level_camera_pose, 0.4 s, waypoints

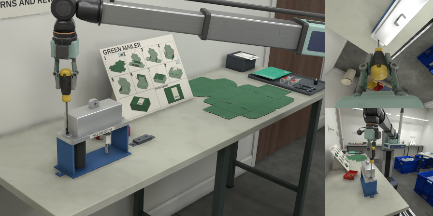R -259 505 1402, 0 100 0, 100 0 -3, 31. Camera 1581, 2 38 93, 100 -5 0
R435626601500600500600500497031

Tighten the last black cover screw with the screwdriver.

R436627601500600500557500582027
